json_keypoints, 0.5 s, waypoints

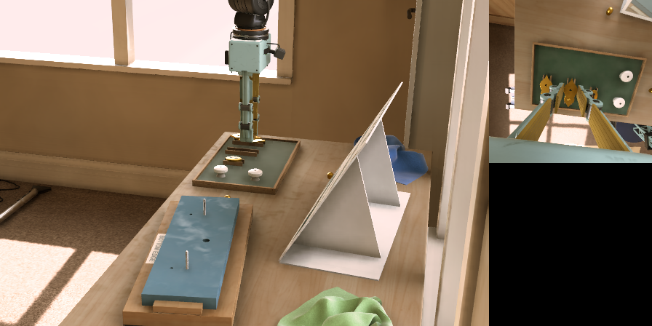R 763 630 78, 0 0 -100, -34 -94 1, 37. Base. Camera 558 -1182 705, 10 92 -37, 99 -10 1
{"arm": {"points": [763.0, 631.0, 197.9, 772.2, 657.1, 77.8, 752.9, 603.8, 78.1]}, "base": [0.0, 0.0, 0.000]}

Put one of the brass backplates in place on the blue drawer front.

{"arm": {"points": [754.2, 599.8, 256.0, 761.9, 622.5, 136.1, 746.8, 578.0, 135.9]}, "base": [-0.1, -0.1, -0.001]}
